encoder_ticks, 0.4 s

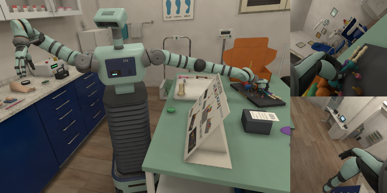R joints 48 129 -20 111 141 -77 42, 392 -400 396, 0 0 -100, 100 0 0, 81, tips 13 -10 103, 18 89 104, 3 90 105. L joints 4 72 16 36 33 -49 71, 228 929 58, -5 36 -93, -4 -93 -36, 6, tips 13 -30 104, 18 -47 105, 3 -49 105. Torso joints 248. Base. Camera 1216 57 600, -90 7 -44, 11 99 -8
2596,3515,1825,3309,3652,1168,2527,81,13,-10,103,18,89,104,3,90,105,2091,2867,2234,2460,2419,1496,2851,6,13,-30,104,18,-47,105,3,-49,105,248,0,0,2048

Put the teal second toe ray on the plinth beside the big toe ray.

2596,3516,1825,3309,3652,1168,2527,81,13,-10,103,18,89,104,3,90,105,2091,2865,2234,2460,2417,1499,2853,0,14,-41,100,17,-40,103,3,-45,103,248,0,0,2048
